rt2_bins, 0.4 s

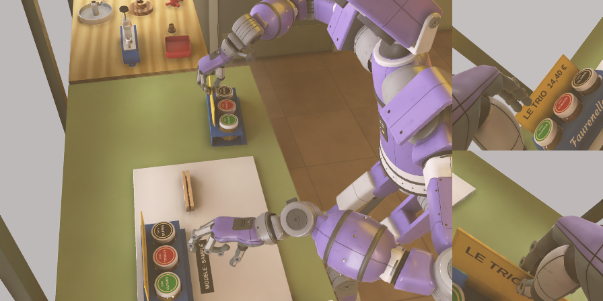R 452 -317 138, 2 -1 -100, 100 -3 2, 0, tips 15 40 124, 23 53 125, 7 53 125, -10 43 56. L 520 277 169, 42 7 -91, -86 35 -37, 76, tips 15 -1 125, 24 -92 125, 6 -93 126, -10 -40 66. Base. Camera 584 834 1069, -11 -69 -72, -99 15 1

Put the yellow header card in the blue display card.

0 128 126 111 132 126 128 255 128 128 128 128 128 128 128 128 128 128 128 128 128 128 128 128 128 128 52 128 128 128 128 128 128 128 128 128 128 128 128 128 128 128
